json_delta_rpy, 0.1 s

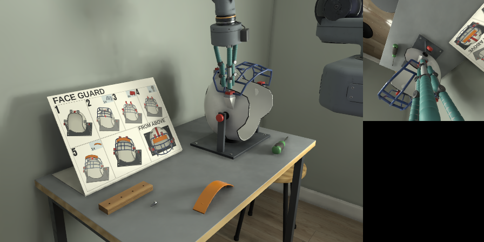R 537 -132 267, 0 -17 -99, 26 95 -17, 19. Camera -15 760 472, 62 -72 -31, -76 -65 0

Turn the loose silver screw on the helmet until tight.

{"arm": {"position": {"x": -0.1, "y": -0.8, "z": -2.0}, "grip": 0.12}}
